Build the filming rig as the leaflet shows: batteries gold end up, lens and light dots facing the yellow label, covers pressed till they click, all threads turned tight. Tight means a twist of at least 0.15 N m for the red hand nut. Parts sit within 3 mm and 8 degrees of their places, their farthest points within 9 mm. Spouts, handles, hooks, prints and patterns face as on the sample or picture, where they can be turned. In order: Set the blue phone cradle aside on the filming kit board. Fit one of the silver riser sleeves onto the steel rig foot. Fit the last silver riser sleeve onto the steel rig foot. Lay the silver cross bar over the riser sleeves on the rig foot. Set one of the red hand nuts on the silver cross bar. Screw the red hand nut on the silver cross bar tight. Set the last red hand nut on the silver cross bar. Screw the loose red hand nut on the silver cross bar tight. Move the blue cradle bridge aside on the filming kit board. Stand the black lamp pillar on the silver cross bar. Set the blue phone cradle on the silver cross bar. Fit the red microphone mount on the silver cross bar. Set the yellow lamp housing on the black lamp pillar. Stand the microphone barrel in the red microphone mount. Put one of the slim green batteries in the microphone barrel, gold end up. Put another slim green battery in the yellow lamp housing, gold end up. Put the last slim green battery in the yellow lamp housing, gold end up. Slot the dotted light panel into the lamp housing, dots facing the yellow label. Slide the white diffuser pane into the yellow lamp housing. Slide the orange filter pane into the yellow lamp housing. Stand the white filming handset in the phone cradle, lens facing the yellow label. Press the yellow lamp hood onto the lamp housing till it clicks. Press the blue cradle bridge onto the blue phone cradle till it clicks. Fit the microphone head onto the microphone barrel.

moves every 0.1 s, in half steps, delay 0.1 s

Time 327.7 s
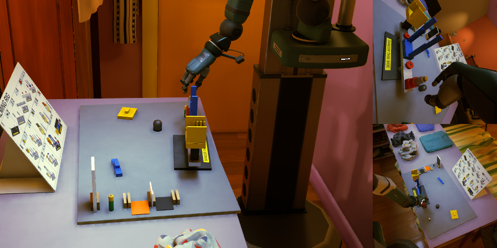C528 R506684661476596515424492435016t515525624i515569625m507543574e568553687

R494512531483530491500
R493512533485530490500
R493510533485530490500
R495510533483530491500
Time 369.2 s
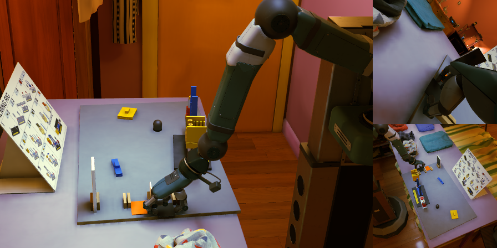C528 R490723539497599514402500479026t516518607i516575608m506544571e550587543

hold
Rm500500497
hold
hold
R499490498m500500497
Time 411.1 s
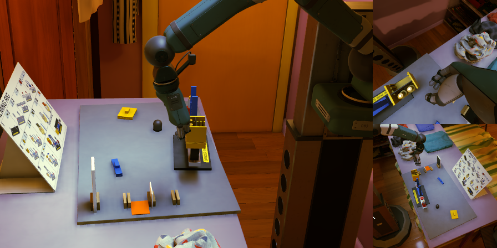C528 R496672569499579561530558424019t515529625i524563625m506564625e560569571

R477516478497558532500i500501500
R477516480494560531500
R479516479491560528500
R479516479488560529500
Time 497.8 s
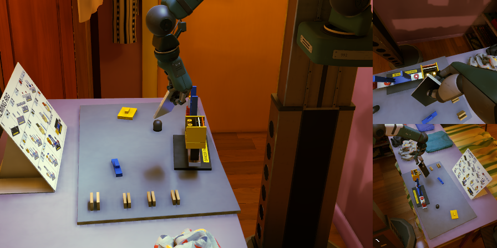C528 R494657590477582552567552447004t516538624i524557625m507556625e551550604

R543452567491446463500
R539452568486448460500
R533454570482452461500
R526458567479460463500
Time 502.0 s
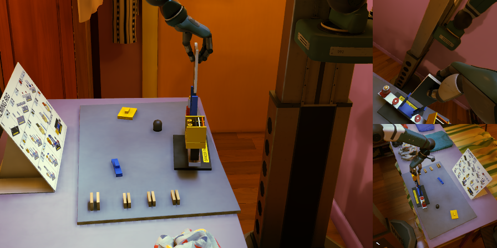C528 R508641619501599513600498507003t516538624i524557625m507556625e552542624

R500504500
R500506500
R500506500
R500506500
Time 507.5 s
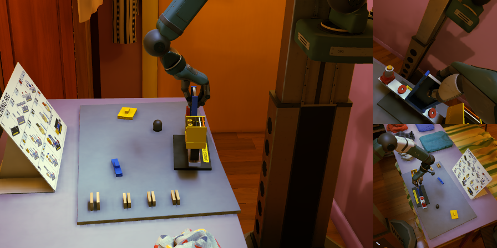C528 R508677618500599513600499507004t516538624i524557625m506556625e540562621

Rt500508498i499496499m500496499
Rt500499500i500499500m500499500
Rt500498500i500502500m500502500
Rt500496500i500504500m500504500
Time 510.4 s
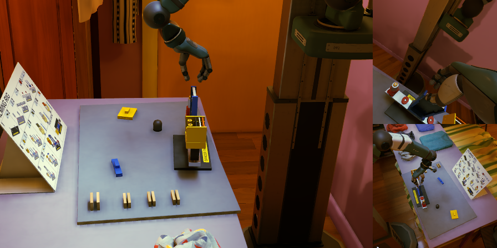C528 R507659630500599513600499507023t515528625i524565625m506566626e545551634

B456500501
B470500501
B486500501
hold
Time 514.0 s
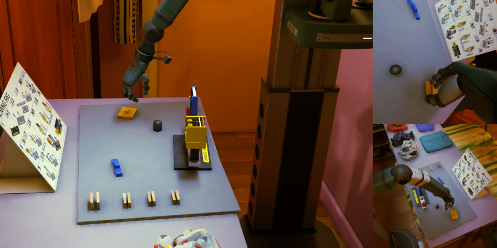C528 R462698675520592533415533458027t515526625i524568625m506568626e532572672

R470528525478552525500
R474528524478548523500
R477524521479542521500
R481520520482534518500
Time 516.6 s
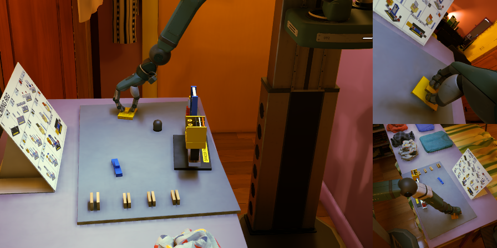C528 R451715683500600497401500515018t515531624i524564625m506564625e529590679

R502502499t500498500i500495500
Ri500495500m500495500
Ri500495500m500495500
Ri500495500
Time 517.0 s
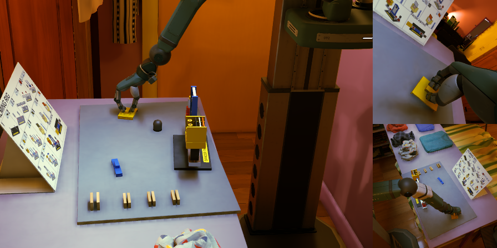C528 R451715683500600497401500515014t515530624i524559625m506559625e529590679

Ri500495500m500496500
Ri500494500m500495500
Ri500499500
Rt500502500i500498499m500499500
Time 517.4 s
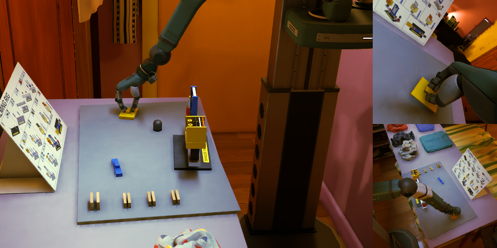C528 R451715683500600497401500515011t515528624i524554626m507554625e529590679

Rt501508498i499498498m500499499
Rt501513497i499495498m500498498
Rt502516496i498494498m499495498
hold
Ri498493497m499494497
hold
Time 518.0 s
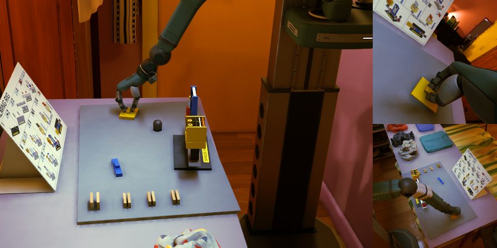C528 R451715683500600497401500515008t515530624i523553625m506554625e529590679

hold
R500490500
R500478500
R498470501
R500470500
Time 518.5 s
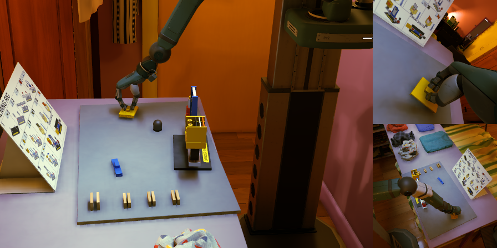C528 R451713683500600497401500515008t515530624i524553625m506554625e529588679

R500474500
R500482500
R500490500
hold
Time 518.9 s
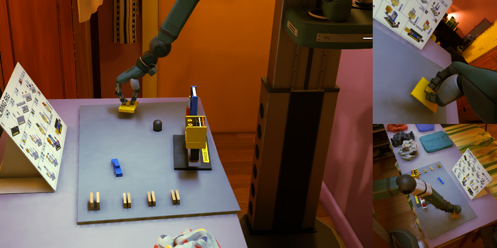C528 R451708683500600497401500515008t515530624i524553625m506554625e530583679

hold
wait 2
Rt501514496i499493498m500495498 B503500500
B511500500
B523500500
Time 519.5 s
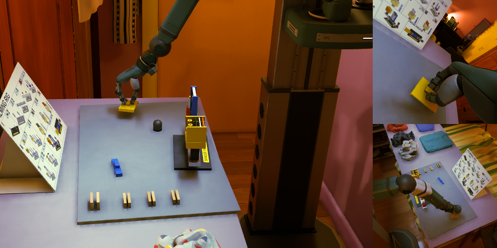C528 R451708683500600496401500515009t515530624i524554625m506554625e530582679

B536500500
B547500500
B555500500
B560500499
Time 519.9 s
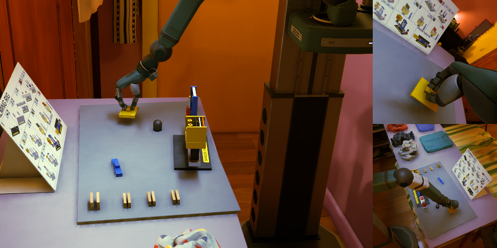C528 R453708669500600496401500515008t514530624i524553626m507554625e531582665

B563500499
B565500499
B564500500
B559500500
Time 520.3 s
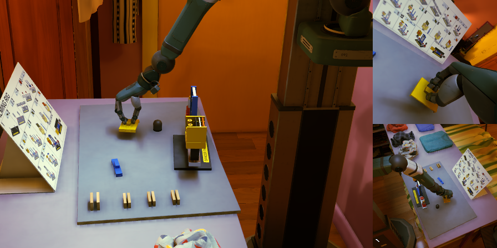C528 R455708642500600497401500515008t514530624i524553626m507554625e534582638

B553500500
B544500500
B534500500
B522500500
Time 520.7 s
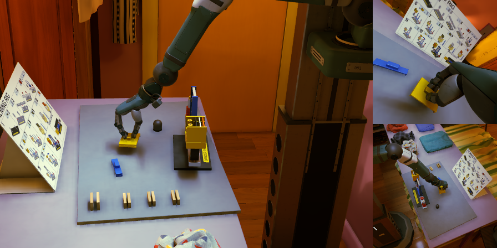C528 R458708619500600497401500515008t514530624i524553626m507554625e536582615

hold
hold
hold
hold
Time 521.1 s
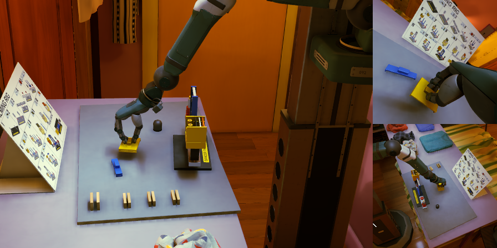C528 R458708614500600497401500515008t514530624i524553626m507554625e537582610

hold
hold
hold
R500482500
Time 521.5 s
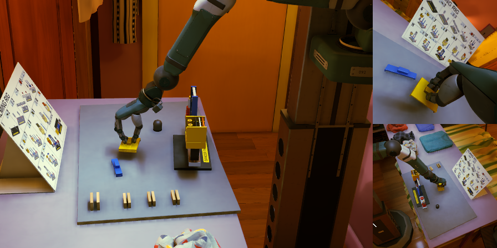C528 R458708614500600497401500515008t514530624i524553626m507554625e537582610

R500460500
R500436500
R502420499
R507404496
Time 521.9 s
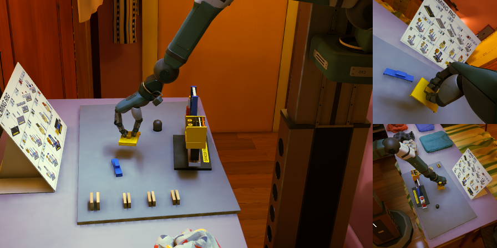C528 R458700614500600497401500515008t514530624i524553626m507554625e538576610

R516396491
R536402479500496500500
R556418469499494498500
R575438457499494498500
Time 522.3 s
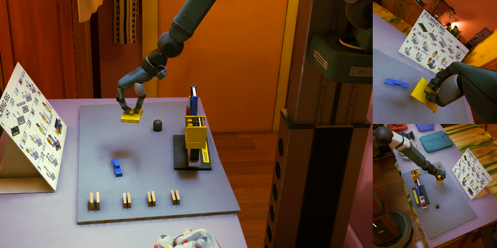C528 R462679612499600497401500514008t514530624i524553626m507554625e545557608

R585456450499492498500
R592468446499490498500
R594474443499490498500
R594476443499490498500
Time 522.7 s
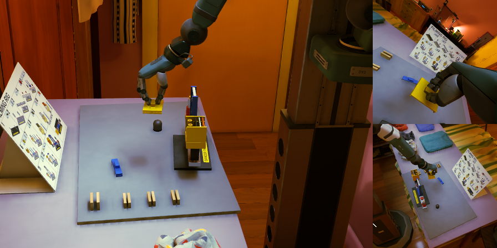C528 R480669602500600497400500508008t514530624i524553626m507554625e555541604

R591476446499488498500
R583478450499488498500
R572484456499490498500
R556502463499492498500t503514496m499494496
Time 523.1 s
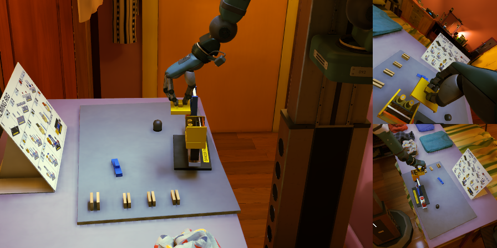C528 R499663592500600497400500500008t514530624i524553626m507554625e565531599

R540518472499494498500
R522526483499496498500
R508526493
R503516497
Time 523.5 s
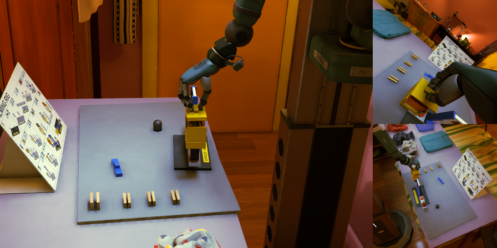C528 R508666586501600496400501496008t515530624i524553626m506554624e566530596

hold
hold
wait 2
R500502500
R500506500499502502500
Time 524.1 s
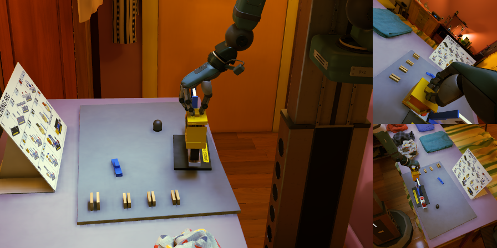C528 R508668586501600496400501496008t515530624i524553626m506554624e565532596

R500506500
R499506498499502502500
R499508498t502514496m500495498
R500510500
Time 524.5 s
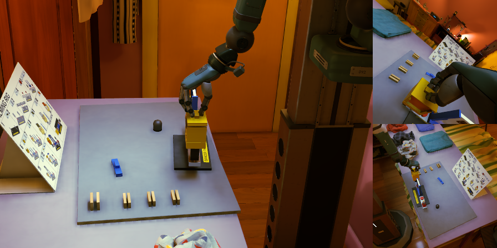C528 R508669586500600495400500497008t515530624i524553626m506554624e564533595

R500510500
R500510500
hold
hold
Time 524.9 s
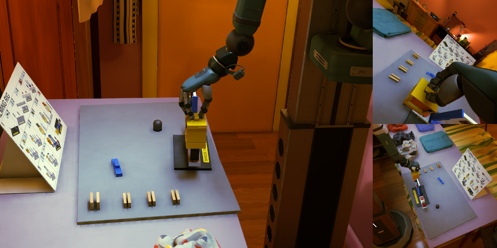C528 R508671586500600495400499497009t515530624i524553626m506554625e562534595

R500500500
hold
hold
hold
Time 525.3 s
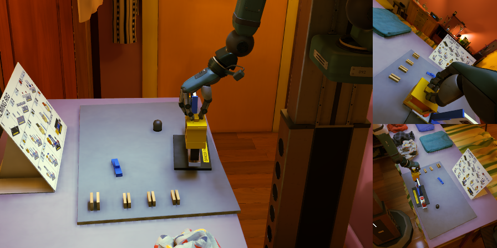C528 R508671586500600495400500497009t515530624i524553626m506554625e562534595

hold
hold
hold
hold
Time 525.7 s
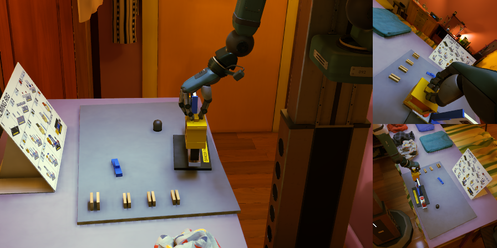C528 R508671586500600495400499497009t515530624i524553626m506554625e562534595

hold
R502504499
R502508499
R502512499
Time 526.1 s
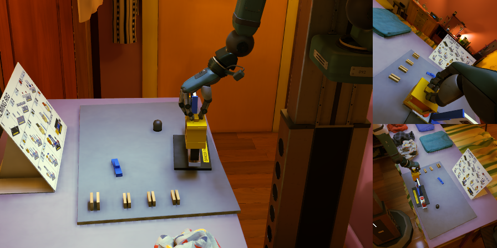C528 R508671586499600495400499497008t515530624i524553626m506554625e561535595

R500516500
hold
hold
hold
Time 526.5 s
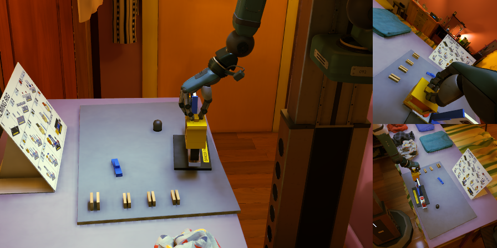C528 R508671586499600495400499497008t515530624i524553626m506554625e561535595

R502506501
R502500501
R500498500
hold
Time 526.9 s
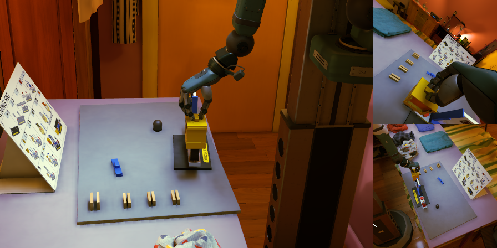C528 R508671586500600495400500497008t515530624i524553626m506554625e562534595

hold
hold
hold
Rt501512497
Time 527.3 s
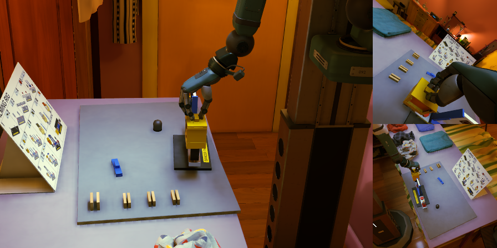C528 R508671586500600495400499497009t515530624i524553626m506554625e562534595

Rt500505499i499497499m500498499
Rt500499500i500501500m500501500
Rt500498500i500503500m500503500
Rt500496500i500505500m500505500
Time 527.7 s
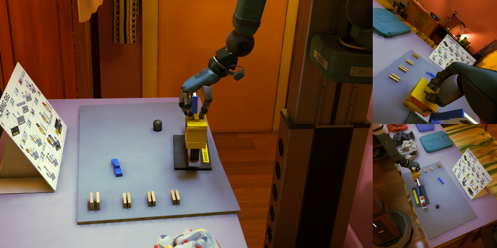C528 R508671586500600495400499497011t515529624i524554626m507555625e562534595

Rt501493500i501511499m500511500
Rt501495500i500511500m500509500
Rt501500500
Rt500504500
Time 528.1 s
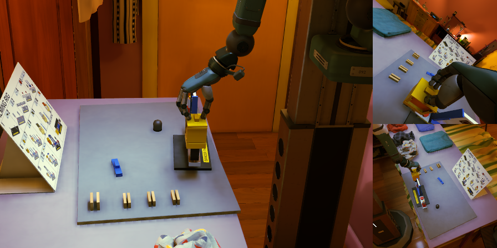C528 R508671586500600495400499497027t515523624i525565625m507565625e562534595

R500498500i499501500
hold
R500490500
R500482500
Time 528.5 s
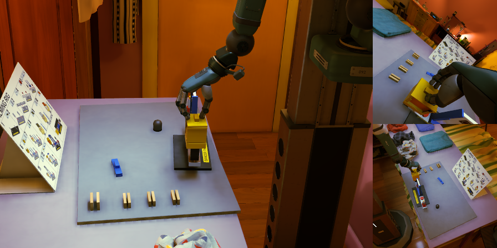C528 R508671586500600495400500497024t515527624i524567626m507566625e562534595

R502470499
R502460499
R500458500
R500464500
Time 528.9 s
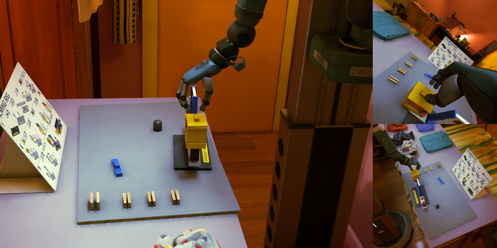C528 R508664586499600495400499497024t515527624i524567625m507566625e567530596

R500476500
hold
hold
hold
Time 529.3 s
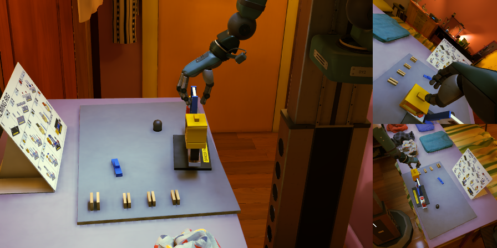C528 R508660586500600495400499497024t515527624i524567625m507566625e571526596

B495500500
B484500500
B469500500
B456500500
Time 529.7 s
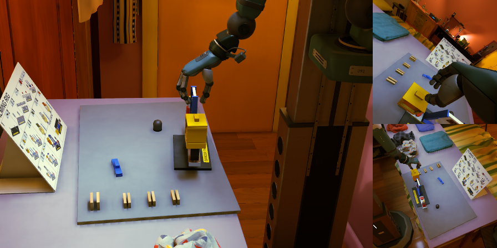C528 R508660589500600495400499497024t515527624i524567625m507566625e571526599

B446500500
B441500500
B439500500
B442500500
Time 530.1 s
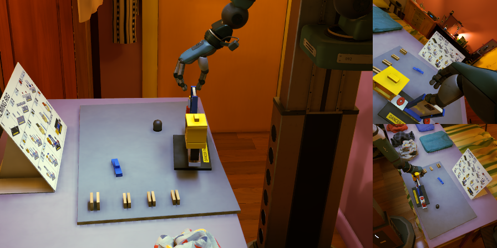C528 R505660613500600495400499497024t515527624i524567625m507566625e569526620

B448500500
B458500500
B471500501
B486500500
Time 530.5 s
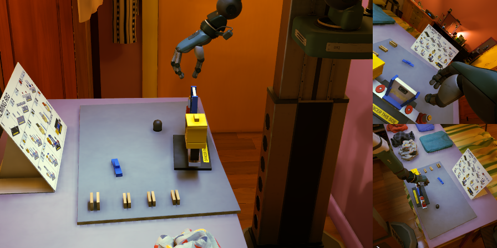C528 R503660634500600495400499497024t515527624i524567625m507566625e567526643

hold
hold
hold
hold
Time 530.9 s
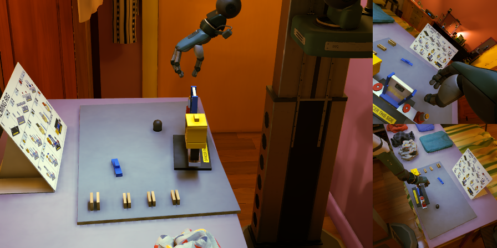C528 R503660635500600495400499497024t515527624i524567625m507566625e566526646

hold
hold
R488506489500498500500t500498500i500501500m500502500
R475516480500496500500
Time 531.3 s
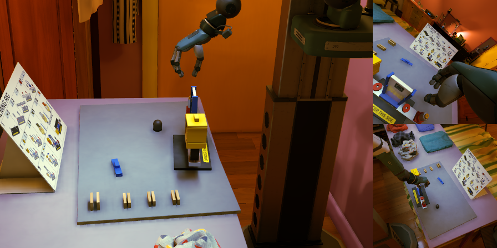C528 R503660635500600495400499497024t515527624i524567625m507566625e566526646

R461528468500492500500t500499500
R450538456501490502500
R440546445501490502500
R434552440501488502500
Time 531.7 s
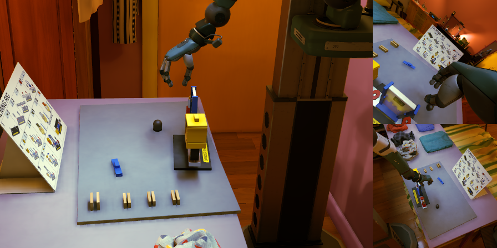C528 R494666628500600495400499491027t515526625i524568626m507568625e559532643

R430554439501488502500
R429554437501490502500
R431554437499490502500
R431554437499490504500
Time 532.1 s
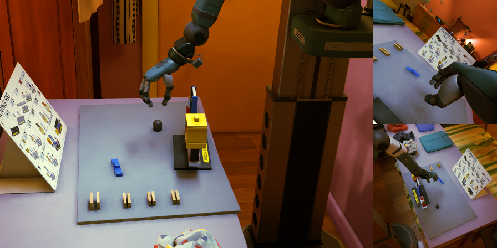C528 R479678615500600496402499483027t515526624i524568626m507568625e548546636

R429554437499492504500
R430554439501492502500
R432554439501492502500
R435554442499492502500
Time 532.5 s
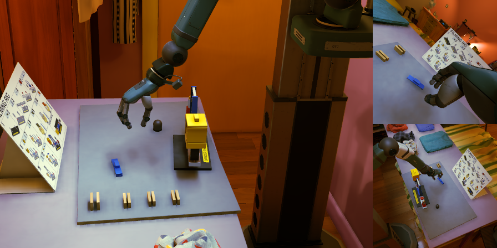C528 R464690602499600496403498476027t515526624i524568626m507568625e540563629

R446556451499494502500
R458558464499496502500
R472556477
R486550487
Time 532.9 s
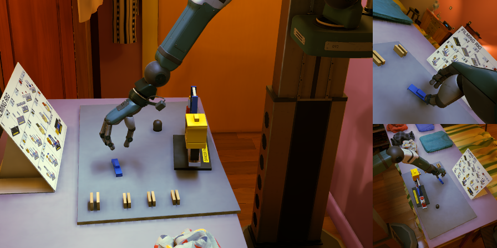C528 R453702593499600496404498473027t515526624i524568626m507568625e536582625

R494538493
R498528499
R500514500
hold
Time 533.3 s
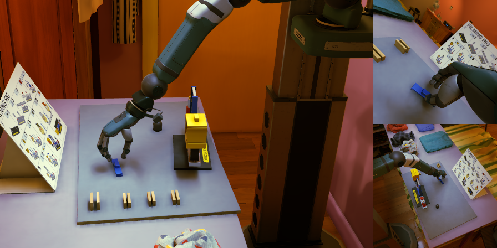C528 R452710591498600496404497472027t515526624i524568626m507568625e535592624

R500500500
hold
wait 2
R502512501501498502500
R502526501
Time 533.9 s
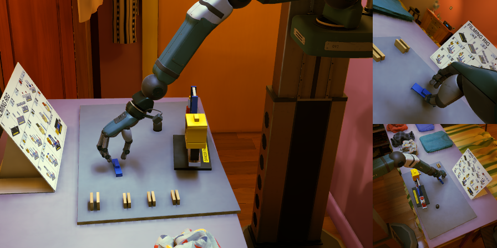C528 R452710591498600496404496472027t515526624i524568626m507568625e535593624

R501528502
R498520501
R500512500
R500504500
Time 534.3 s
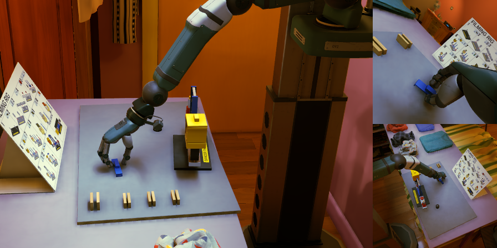C528 R452716592497600496404496472027t515526624i524568626m507568625e535597624

hold
hold
Rt500506500i500495500m500496500
hold
Ri500494500m500496500
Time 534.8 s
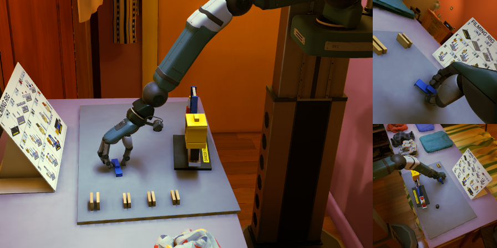C528 R452716592497600496404496472023t515528625i524566626m507566625e535598624

Rt500505500i500494500m500496500
Rt500504500i500494500m500496500
Rt500505500i500494500m500496500
Rt500500499i500499500m500495501
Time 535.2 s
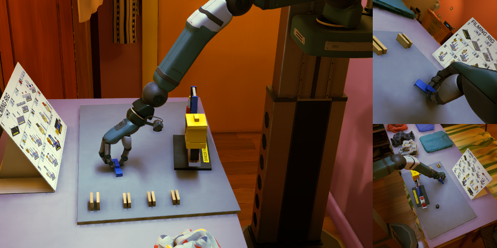C528 R452716592497600496404496472012t515533625i524559626m507561625e535598624

Rm500495500
Rt500503499i500497499m500500499
Rt501509498i499494498m500500498
Rt501513497i499493498m500498498
